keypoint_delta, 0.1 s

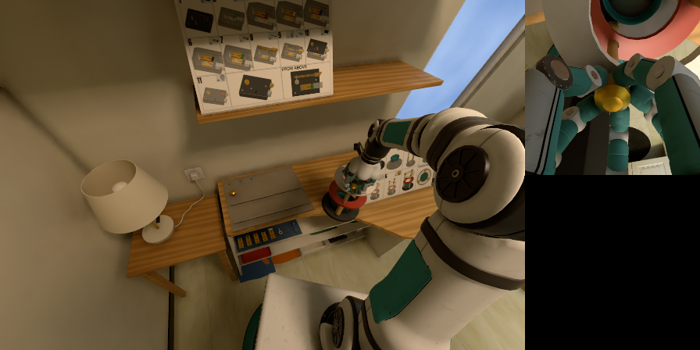R 352 582 449, 0 100 0, 58 0 -82, 23, tips 0 -19 146, 17 -9 146, 16 11 146, -5 19 145, -19 0 145. Camera 817, 0 75 66, 100 0 0

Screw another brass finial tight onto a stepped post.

R500499500508500488491500512t500520488i472514480m477479479r510473482l531499481
